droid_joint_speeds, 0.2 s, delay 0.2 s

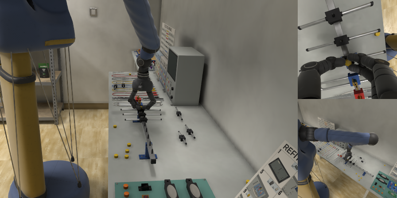R joints 56 98 -101 126 -50 -20 -15, 304 -604 93, -1 0 -100, -58 81 1, 4, tips 0 -16 158, 15 8 159, -15 13 160. Torso joints 901. Base. Camera -588 -1599 676, 64 67 -37, 74 -67 6

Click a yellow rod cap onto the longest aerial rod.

[0.00, 0.00, 0.00, 0.00, 0.00, 0.00, 0.00, 0.95, 0.000, -0.022, 0.006, 0.000, 0.011, 0.003, 0.000, 0.019, 0.005, 0.000, 0.000, 0.000, 0.00]
